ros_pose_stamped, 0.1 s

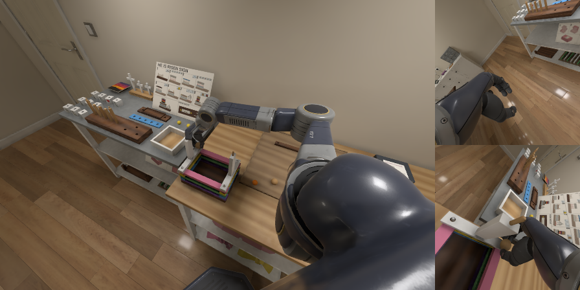R 569 -262 121, -9 -16 -98, 92 37 -14, 22, tips 14 29 124, 24 65 125, 6 67 125, -9 40 60, -20 40 54. L 386 410 251, 0 0 -100, -99 -17 0, 32, tips 15 -23 124, 23 -70 125, 7 -70 125, -10 -40 66, -22 -39 59. Base. Head -34 46. Camera 100 -45 651, 57 -39 -72, -56 -83 0
right_pose: {position: {x: 0.5695, y: -0.2616, z: 0.1207}, orientation: {x: 0.556, y: 0.826, z: -0.091, w: 0.008}}
right_gripper: {position: 0.0218}
right_thumb: {thumb_x: 0.0142, thumb_y: 0.0291, thumb_z: 0.1239}
right_index: {index_x: 0.0238, index_y: 0.0648, index_z: 0.1249}
right_middle: {middle_x: 0.0061, middle_y: 0.0669, middle_z: 0.1253}
right_ring: {ring_x: -0.0094, ring_y: 0.0403, ring_z: 0.0601}
right_little: {little_x: -0.0204, little_y: 0.0398, little_z: 0.0544}
left_pose: {position: {x: 0.3858, y: 0.4101, z: 0.2509}, orientation: {x: -0.765, y: 0.644, z: -0.001, w: 0.000}}
left_gripper: {position: 0.0317}
left_thumb: {thumb_x: 0.0151, thumb_y: -0.0235, thumb_z: 0.1245}
left_index: {index_x: 0.0233, index_y: -0.0698, index_z: 0.1250}
left_middle: {middle_x: 0.0065, middle_y: -0.0704, middle_z: 0.1251}
left_ring: {ring_x: -0.0098, ring_y: -0.0402, ring_z: 0.0658}
left_little: {little_x: -0.0217, little_y: -0.0391, little_z: 0.0592}
base: {forward: 0.0000, left: 0.0000, turn_left: 0.000}
head: {pan: -0.600, tilt: 0.804}

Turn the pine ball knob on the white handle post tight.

right_pose: {position: {x: 0.5708, y: -0.2614, z: 0.1211}, orientation: {x: 0.713, y: 0.694, z: -0.094, w: -0.007}}
right_gripper: {position: 0.0073}
right_thumb: {thumb_x: 0.0159, thumb_y: 0.0378, thumb_z: 0.1215}
right_index: {index_x: 0.0229, index_y: 0.0605, index_z: 0.1237}
right_middle: {middle_x: 0.0060, middle_y: 0.0601, middle_z: 0.1232}
right_ring: {ring_x: -0.0104, ring_y: 0.0403, ring_z: 0.0575}
right_little: {little_x: -0.0204, little_y: 0.0397, little_z: 0.0526}
left_pose: {position: {x: 0.3859, y: 0.4100, z: 0.2507}, orientation: {x: -0.765, y: 0.644, z: 0.000, w: 0.000}}
left_gripper: {position: 0.0322}
left_thumb: {thumb_x: 0.0152, thumb_y: -0.0232, thumb_z: 0.1243}
left_index: {index_x: 0.0233, index_y: -0.0699, index_z: 0.1250}
left_middle: {middle_x: 0.0065, middle_y: -0.0707, middle_z: 0.1252}
left_ring: {ring_x: -0.0099, ring_y: -0.0401, ring_z: 0.0658}
left_little: {little_x: -0.0210, little_y: -0.0389, little_z: 0.0584}
